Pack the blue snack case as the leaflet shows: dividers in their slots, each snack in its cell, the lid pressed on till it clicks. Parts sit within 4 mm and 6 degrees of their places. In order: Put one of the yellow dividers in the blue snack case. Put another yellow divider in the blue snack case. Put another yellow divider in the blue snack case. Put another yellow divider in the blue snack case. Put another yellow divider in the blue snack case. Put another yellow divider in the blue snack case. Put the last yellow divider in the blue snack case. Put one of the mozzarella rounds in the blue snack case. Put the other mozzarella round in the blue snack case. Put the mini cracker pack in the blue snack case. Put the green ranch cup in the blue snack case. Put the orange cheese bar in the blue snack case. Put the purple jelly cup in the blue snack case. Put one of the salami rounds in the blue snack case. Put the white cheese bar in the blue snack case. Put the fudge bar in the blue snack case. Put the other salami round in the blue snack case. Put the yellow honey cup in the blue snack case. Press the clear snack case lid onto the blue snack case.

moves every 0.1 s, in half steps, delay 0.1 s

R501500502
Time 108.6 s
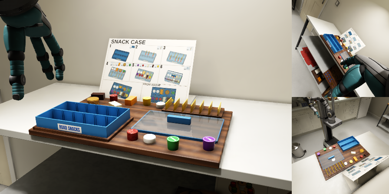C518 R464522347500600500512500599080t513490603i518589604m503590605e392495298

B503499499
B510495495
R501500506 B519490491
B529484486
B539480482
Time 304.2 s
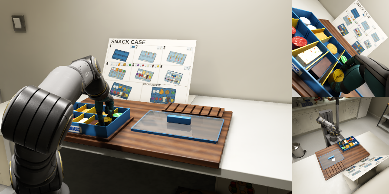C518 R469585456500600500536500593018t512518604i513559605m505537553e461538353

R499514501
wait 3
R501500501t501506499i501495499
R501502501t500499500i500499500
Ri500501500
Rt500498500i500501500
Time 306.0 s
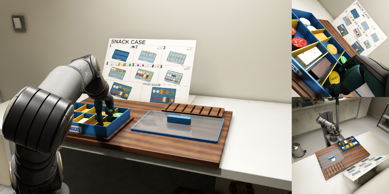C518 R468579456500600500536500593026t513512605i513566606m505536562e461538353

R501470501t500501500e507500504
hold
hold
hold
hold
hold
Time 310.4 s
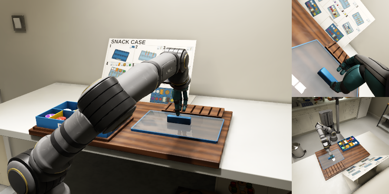C518 R528580469500600500537500593030t513518604i518561605m503561605e483541376

R499498501
hold
hold
R500500500
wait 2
R500508500
R497516500
R497528500
R497534500t500502500i500498500m500498500
R500536500t500505500i500496500m500496500
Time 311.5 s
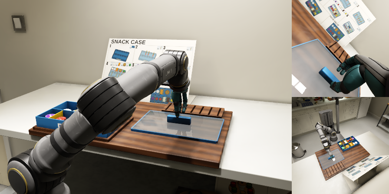C518 R528583469500600500537500593030t513518604i518561605m503561605e483541375

R500532500i500496500m500496500
R500522500t500504500i500495500m500495500
Rt500504500i500495500m500496500
Ri500495500m500496500
R501500501t500503500i500495500m500495500
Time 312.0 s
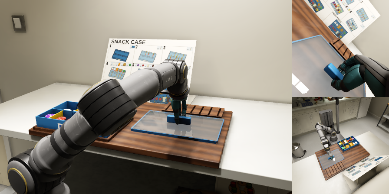C518 R528588469500600500537500593019t513523604i518555605m503555605e484542375

Rt500503500i500495500
Rt500504500i500501500m500495500
Rt500502499i500498499m500500499
Rt500507498i500495498m500499499
Rt501512496i499491497m500497498
Rt501513496i499491497m500496498
R500482500m500495498
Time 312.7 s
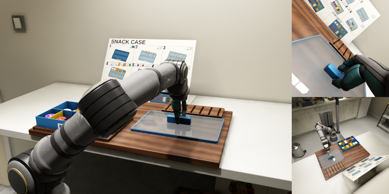C518 R528588469500600500537500593012t513527604i518551605m503552605e484542375

R500452500
R490426501
R473412504m500496499
R443424507
R411448510e461470488
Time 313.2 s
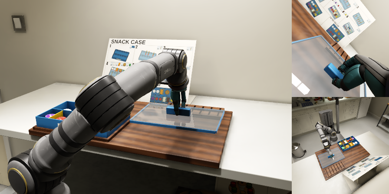C518 R525576469501600500537500593011t513527604i517551605m503551605e480538375

R382476512
R367490513
R361498513
R361500513e454478483
R361502513e461482488
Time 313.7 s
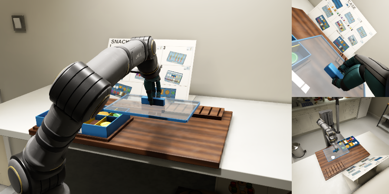C518 R500572472501600500537500593011t513527604i517551605m503551605e469532371

R361500513e465486492
R360500515e468484498
R360500515
R361500513
R365502512
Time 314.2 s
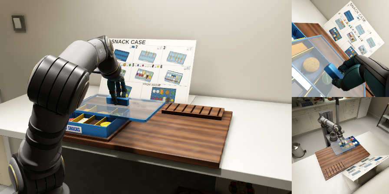C518 R474572474501600500537500593011t513527604i517551605m503551605e463529371

R377508512
R394516510e481488521
R425518508e491492517
R459512503e498496510
Re498498504
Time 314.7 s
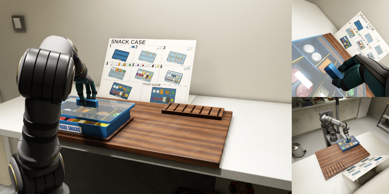C518 R449574476501600500537500593011t513527604i517551605m503551605e458526374

R497500500
hold
hold
R501506501500498500500
R501514501
R501520501501496499500
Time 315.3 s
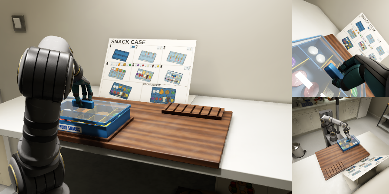C518 R447575476501600500536500593011t513527604i517551605m503551605e458525375

R500520500t500512496m501496498
hold
R500506500
hold
hold
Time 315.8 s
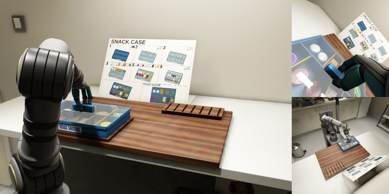C518 R447578476501600501535499594011t513527604i518551605m504551605e457526374

Rt501519493i500487495m500493497
R501502501t502525489i499483493m500491496
R501504501
R501508501t502525489i499482493
R501510501
R501512501t503525489
R501514501
R503518500
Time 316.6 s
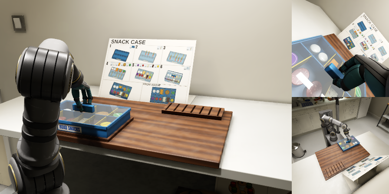C518 R446579477501600501535499594010t512528604i515550605m503550604e457525375

R503520500
R503522500
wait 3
R503514500
R503506500
R503502500
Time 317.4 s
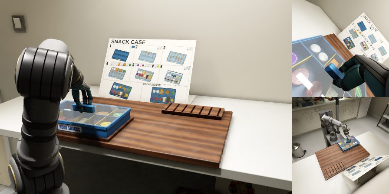C518 R446579477501600501535498594010t512528604i515550605m503550604e457525375

R500498500
R503494500
R503494500
R503494500
hold
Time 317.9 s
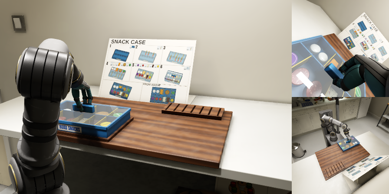C518 R446579477501600500535499594010t512528604i515550605m503551605e457525375

hold
R500498500t503520492i501486494m501493497
R500500500t501507498i501495498m500498499
Rt500499500i500501500m500501500
Rt500499500i500501500m500501500
Rt500498500i499502500m500502500
R501502501t500498500i499502500m500502500
Rt500495500i500506500m500506500
Rt501493500i502508500m500507500
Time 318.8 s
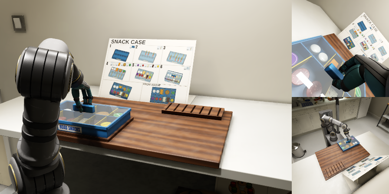C518 R446579477501600501535499594016t511524604i514554605m503554605e457525375

R501494501
R501470501i502503500
R503442500i502501500
R509418495e514506495
R519408488e517508492
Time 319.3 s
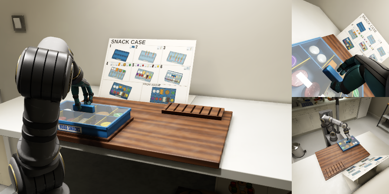C518 R447575477501600501535499594029t512518604i517560605m503560605e457525374

R542412474e523514481
R563422462e526520470
R582436450e528526460
R589448446e528530457
R583460449e522528462
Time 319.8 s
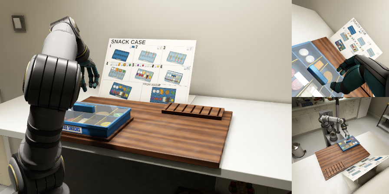C518 R457556470501600501535499594030t512518604i518561605m503560605e463530368

R569468459e518522472
R543480476
hold
hold
R503500500
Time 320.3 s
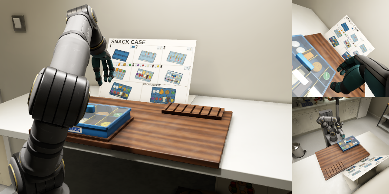C518 R468551463501600501535499594030t512518604i518561605m503560605e466533364

hold
hold
hold
hold
hold
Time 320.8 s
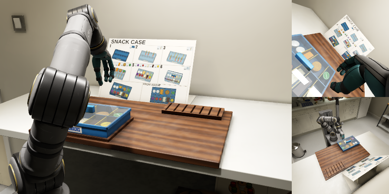C518 R468551463501600501535499594030t512518604i518561605m503560605e466533364

hold
hold
hold
hold
hold
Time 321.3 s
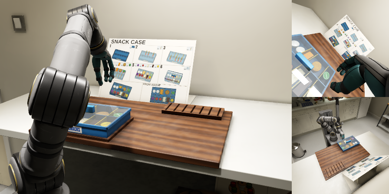C518 R468551463501600501535499594030t512518604i518561605m503560605e466533364

done
